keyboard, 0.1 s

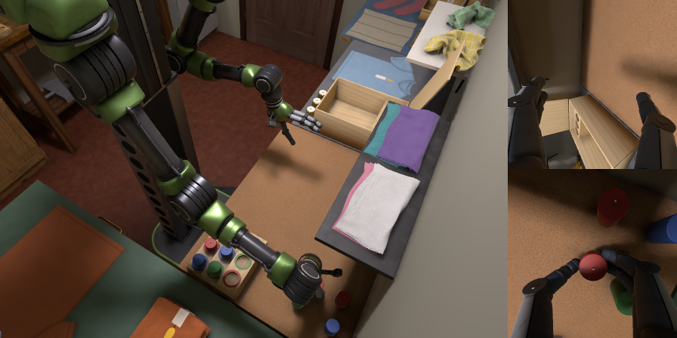R 186 1046 333, 31 95 -3, -9 0 -100, 30, tips 0 -24 145, 12 22 146, -12 24 147. L 170 908 813, 72 54 -43, -47 84 28, 126, tips 0 75 145, 12 -75 147, -12 -74 147. Base. Camera 1909, 0 81 59, 100 1 0

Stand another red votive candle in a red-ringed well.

R> a4 r7 w2 x15
